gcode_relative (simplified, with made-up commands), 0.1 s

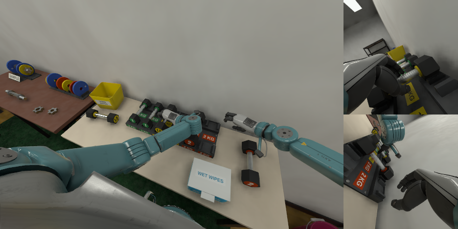R 588 -94 116, 49 27 -83, 25 87 43, 36, tips 15 21 124, 21 72 125, 4 72 125. L 537 242 56, 31 41 -86, 2 -91 -42, 36, tips 15 -21 125, 21 -72 125, 4 -73 125. Base. Head 23 49. Camera 121 31 621, 61 26 -75, 39 -92 0

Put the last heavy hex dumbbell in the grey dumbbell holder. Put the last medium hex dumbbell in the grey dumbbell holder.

T1 G91 G1 X-11.6 Y-14.6 Z1.6 A2.3 B-0.2 C2.2 S35.9
T2 G91 G1 X-1.4 Y0.0 Z15.5 A0.5 B0.2 C-0.8 S36.1
